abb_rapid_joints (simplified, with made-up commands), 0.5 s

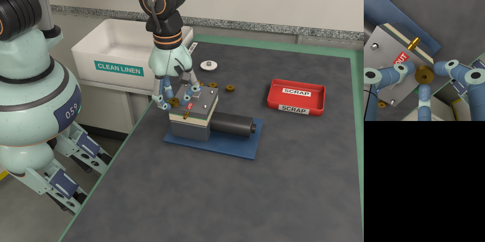R joints 11 17 115 3 40 162, 408 -81 133, 0 0 -100, -100 -8 0, 31, tips 0 -24 147, 20 12 146, -20 12 147. Torso joints 258. Base. Camera 595 -674 603, -21 73 -66, 97 23 -6
MoveAbsJ [10.9,16.6,114.8,2.5,39.8,162.5], v10, fine, tool0;
g_MoveTo 30.9;
Set_thumb [0.0,-23.7,146.6];
Set_index [19.9,11.7,146.2];
Set_middle [-20.2,12.1,146.7];
Set_torso [258.3];
Set_base [0.0,0.0,0.0];

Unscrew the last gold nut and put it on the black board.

MoveAbsJ [10.9,16.6,114.8,2.6,39.8,159.1], v10, fine, tool0;
g_MoveTo 18.5;
Set_thumb [0.0,-19.6,145.8];
Set_index [14.1,8.6,146.3];
Set_middle [-15.9,9.8,147.0];
Set_base [-0.1,0.0,0.0];
